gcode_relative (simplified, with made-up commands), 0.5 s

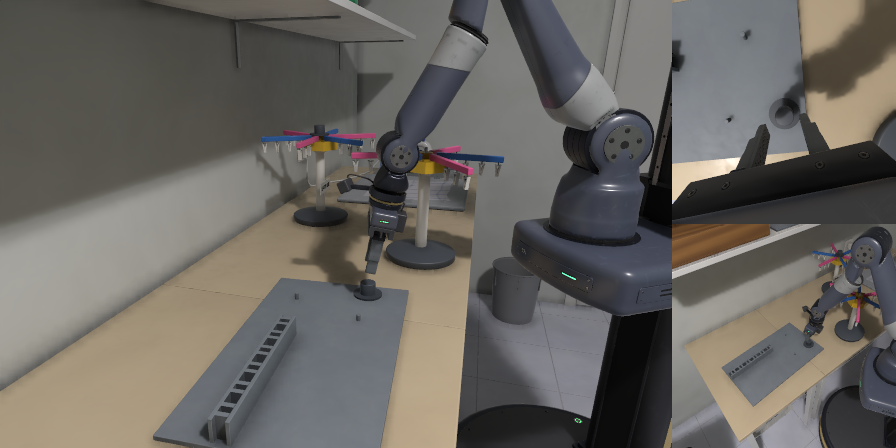R 450 -132 821, 17 -9 -98, -32 -95 3, 44. Base. Camera 745 665 1178, -26 -91 -31, -96 27 0

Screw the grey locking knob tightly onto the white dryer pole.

G91 G1 X-0.5 Y0.3 Z-2.3 A1.0 B-0.2 C0.0 S43.7
